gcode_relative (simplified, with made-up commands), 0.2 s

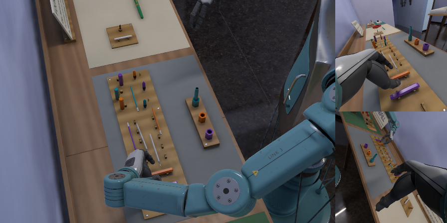R 431 -215 205, 1 0 -100, 42 91 0, 96, tips 15 -12 123, 21 106 124, 4 106 125. L 465 295 48, -44 -28 -86, -53 85 0, 25, tips 15 -19 124, 15 -74 126, 6 -43 74. Base. Camera 285 791 1097, 15 -55 -82, -96 -27 0

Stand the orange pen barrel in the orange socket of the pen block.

T2 G91 G1 X-0.2 Y0.0 Z-9.6 A0.3 B0.2 C0.0 S20.1
T2 M100 (thumb) -0.1 -4.0 0.0
T2 M100 (index) 0.4 4.5 0.1
